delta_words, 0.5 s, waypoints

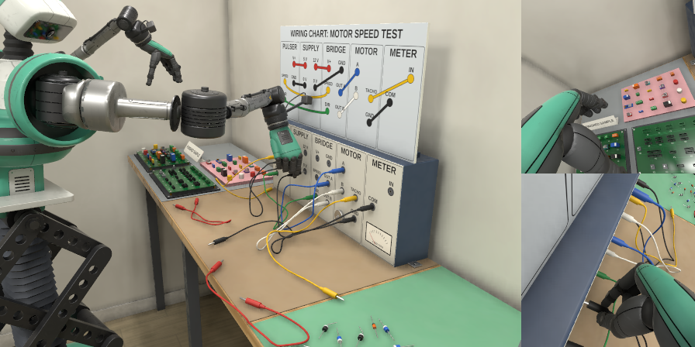R 88 389 1208, 7 92 39, 34 35 -87, 0, tips 14 36 125, 16 57 126, 7 45 63, -10 43 56, -22 42 51. L -321 157 1490, 0 100 0, -70 0 -71, 96, tips 15 12 123, 21 -106 124, 4 -106 125, -13 -107 122, -28 -104 102. Base. Camera 510, 0 31 95, 100 1 0

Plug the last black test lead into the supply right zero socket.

R right 3 down 1 away 2 tipaway 1 ccw 1 tipright 2t503513496i502489496m500500500r500500500l500500500 L right 0 B500500500
